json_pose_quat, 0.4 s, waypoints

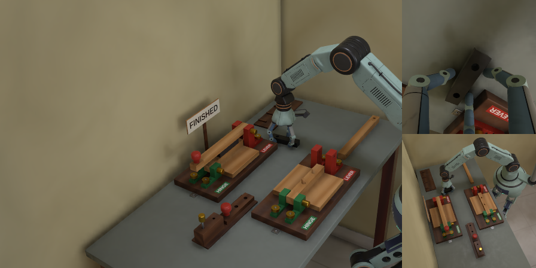R 403 -363 19, -1 0 -100, 50 87 0, 60, tips 0 -38 146, 33 19 147, -33 19 147. Base. Camera 517 1391 1150, 11 -85 -52, -99 -7 -9
{"arm": {"position": [0.403, -0.363, 0.019], "rotation": [0.003, -0.257, -0.966, -0.002], "gripper": 0.060, "thumb": [0.000, -0.038, 0.146], "index": [0.033, 0.019, 0.147], "middle": [-0.033, 0.019, 0.147]}, "base": [0.000, 0.000, 0.000]}

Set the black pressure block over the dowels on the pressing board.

{"arm": {"position": [0.403, -0.363, 0.020], "rotation": [0.001, -0.260, -0.965, 0.002], "gripper": 0.046, "thumb": [0.000, -0.030, 0.146], "index": [0.026, 0.015, 0.146], "middle": [-0.026, 0.015, 0.147]}}
